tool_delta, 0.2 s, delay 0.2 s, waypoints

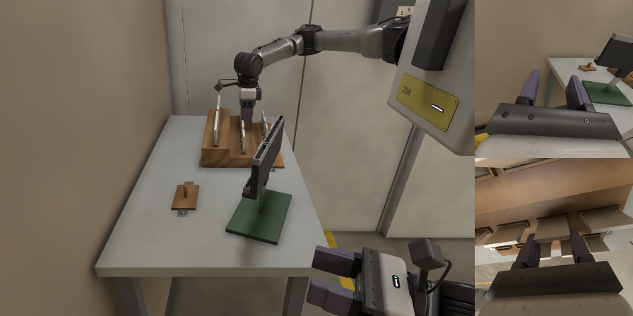R 40 380 967, 0 100 0, -2 0 100, 52. L 119 331 260, -94 -1 33, 33 0 94, 48. Base. Camera 474, 1 50 87, 100 -2 0

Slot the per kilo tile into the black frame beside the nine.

R500500486500499500489 L500500500500499500500 B499500500
